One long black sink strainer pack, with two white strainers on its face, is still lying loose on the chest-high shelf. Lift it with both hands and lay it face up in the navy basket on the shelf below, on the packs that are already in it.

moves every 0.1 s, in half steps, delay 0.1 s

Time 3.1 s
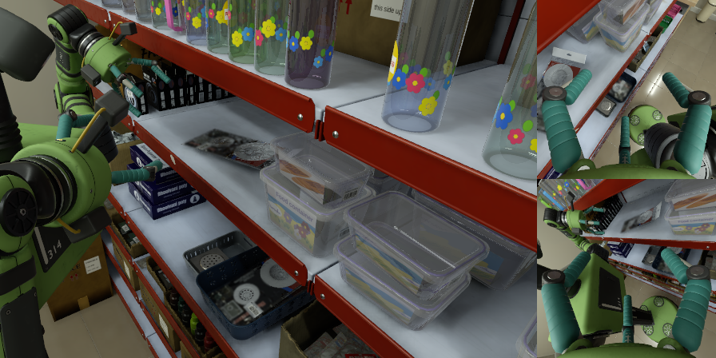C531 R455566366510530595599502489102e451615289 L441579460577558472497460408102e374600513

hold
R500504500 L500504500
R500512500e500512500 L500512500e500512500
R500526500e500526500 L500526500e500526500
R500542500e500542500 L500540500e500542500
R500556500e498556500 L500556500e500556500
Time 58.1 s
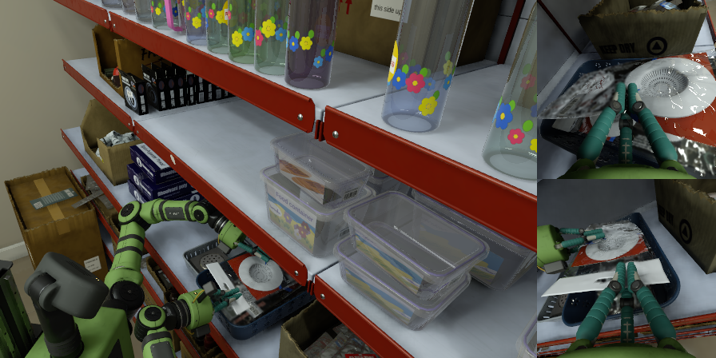C531 R489699435578520559563482424004e469699337 L509697470581534453457481412006e401704519

hold
hold
hold
R500502502498502500500 L500510500501504510500
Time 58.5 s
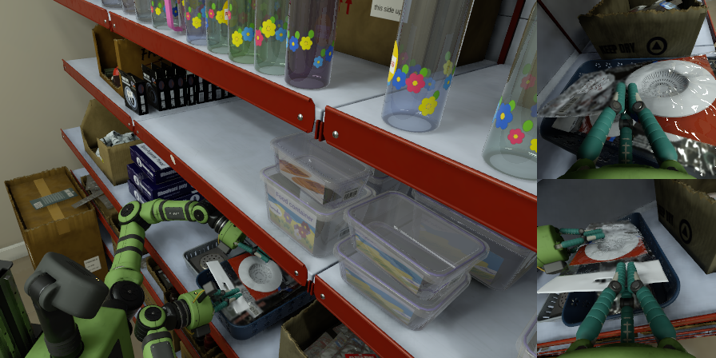C531 R489699435578520559562482424003e469699337 L509697470581534453457481412006e401704519

R502504506496502498500 L502522500503506520500
R503508508492504499500 L502534500504508528500
R505510510490504501500 L502538500506510532500
R505510508490504501500 L502540500506508534500
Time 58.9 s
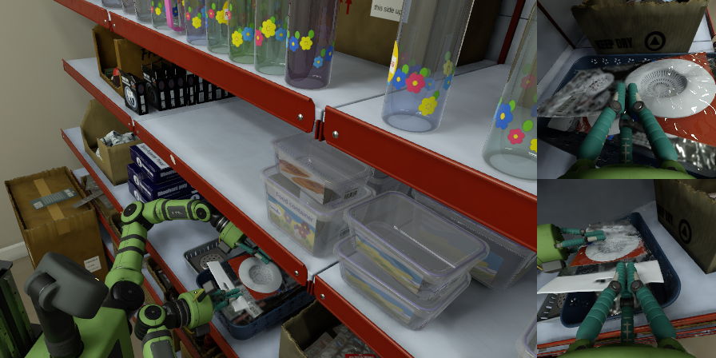C531 R489700436579521558561480424004e469698338 L509700470576542451456478413006e406704520

R503512508490504501500 L500540498509508535500
R502512506490502501500 L500544498509506535500
R502512504490502501500 L500546500509506535500
R502512504490502501500 L498548502510504533500
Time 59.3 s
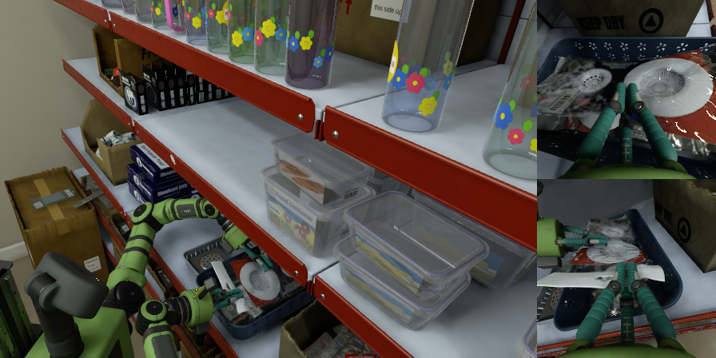C531 R490702437580524555560476423004e469697341 L509707469565557450457474414006e414705520

R502512502492502501500 L498546502510504531500
R500510502494502500500 L498534502508502524500
hold
hold
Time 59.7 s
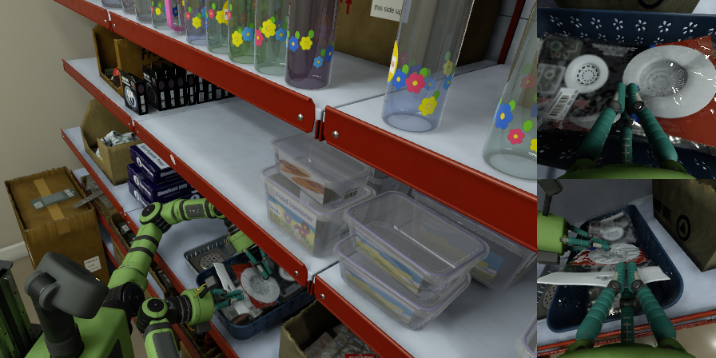C531 R490703437580527553559473424005e468696342 L509713470554569452460472413006e419703519

hold
L500502500
hold
hold
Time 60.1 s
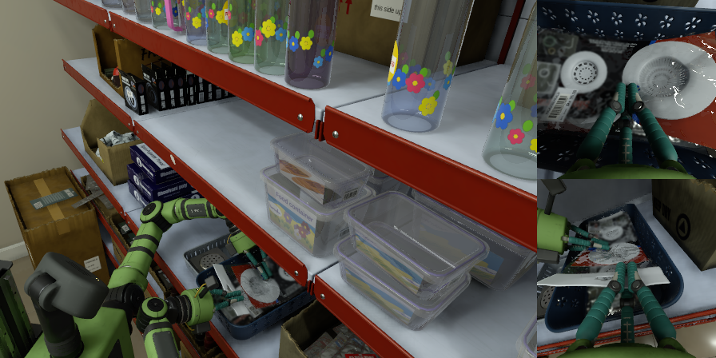C531 R490704437580527553559473424005e468696342 L509714470553570452460471413006e419703519

hold
hold
hold
hold
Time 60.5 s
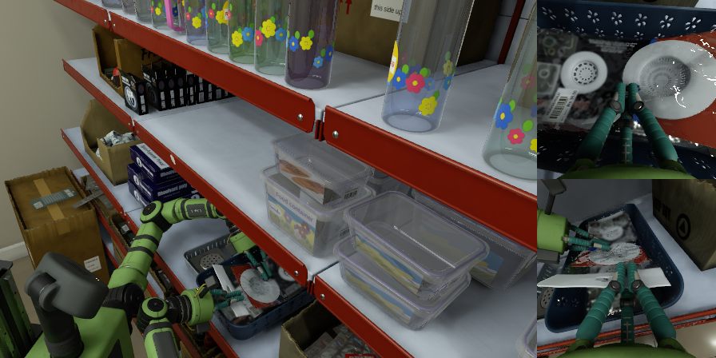C531 R490704437580527553559473424004e468696342 L509714470553570452460471413006e419703519

hold
hold
hold
hold
hold
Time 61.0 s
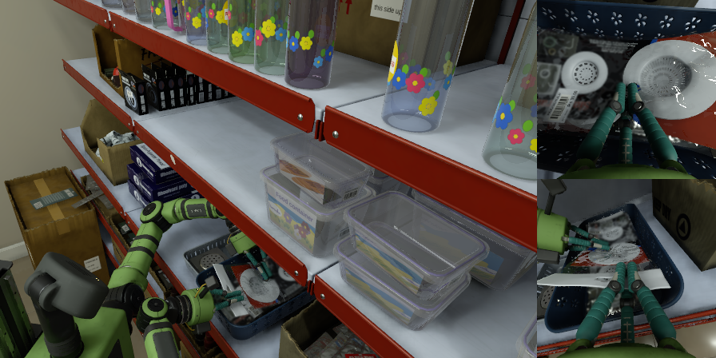C531 R490704437580527553559473424005e468696342 L509714470553570452460471413005e419703519

hold
hold
hold
hold
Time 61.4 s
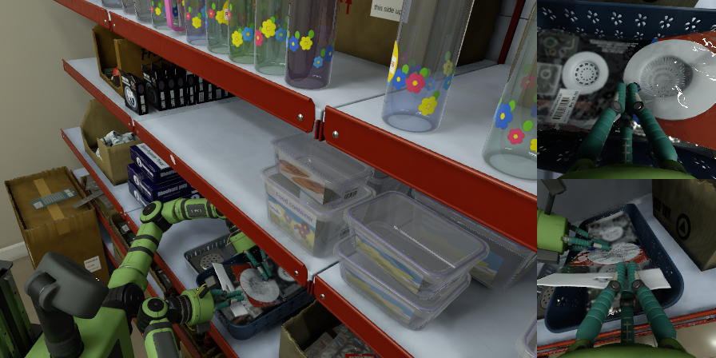C531 R490704437580527553559473424005e468696342 L509714470553570452460471413005e419703519

hold
hold
hold
hold
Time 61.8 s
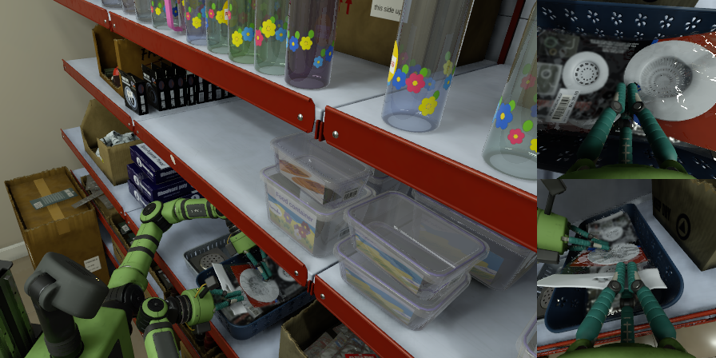C531 R490704437580527553559473424005e468696342 L509714470553570452460471413005e419703519

hold
hold
hold
hold
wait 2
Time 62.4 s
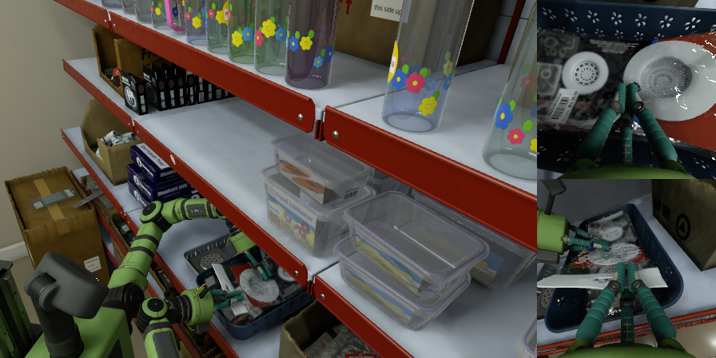C531 R490704437580527553559473424005e468696342 L509714470553570452460471413005e419703519

hold
hold
hold
hold
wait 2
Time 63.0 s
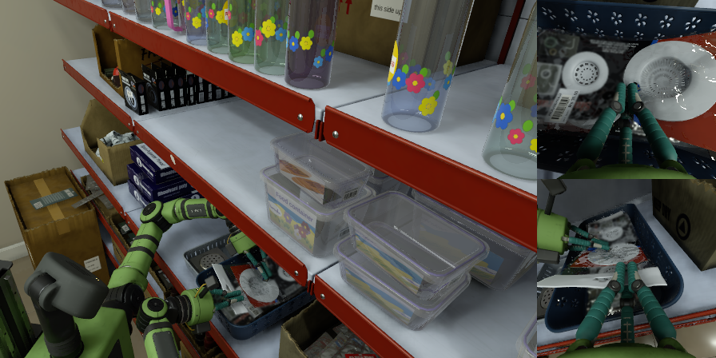C531 R490704437580527553559473424005e468696342 L509714470553570452460471413005e419703519

hold
hold
hold
hold
